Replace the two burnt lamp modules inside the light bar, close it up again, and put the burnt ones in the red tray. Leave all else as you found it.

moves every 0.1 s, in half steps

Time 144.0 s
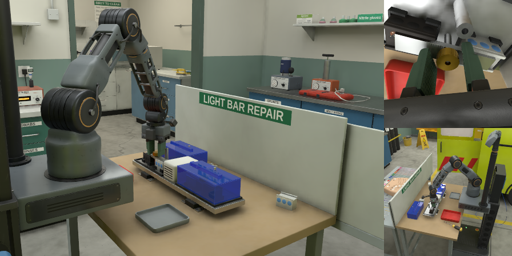C514 R469609586500600500585499447035e446493537

R500500500500616500500
R500500500502616501500
R500500500502614501500
R501500498500614500500
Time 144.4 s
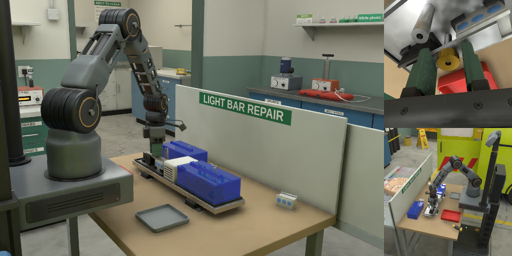C514 R469609586500600500516500401035e446493537

R500500500500616500500
R500500500500616500500
R500500500500614500500
R500500500500614500485
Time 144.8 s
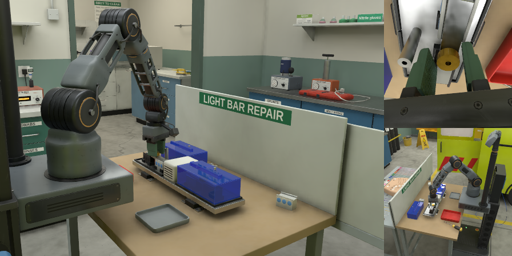C514 R469609586500600500445500416035e446493537

R500500500500614500500
R500500500500608500500
R500500500500568500500
R500500500500526500500
